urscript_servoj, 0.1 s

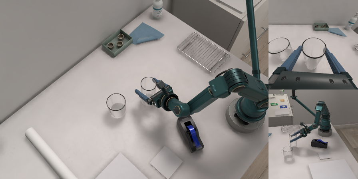R joints -11 38 114 -95 51 -33, 414 -103 108, 49 -70 -52, -82 -58 0, 80. Camera 446 415 1040, 2 -48 -88, -100 1 -3
servoj([-0.1840, 0.6687, 1.9865, -1.6658, 0.8986, -0.5744])
rq_move(0)

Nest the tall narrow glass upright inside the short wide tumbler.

servoj([-0.1798, 0.6730, 1.9864, -1.6740, 0.8963, -0.5679])
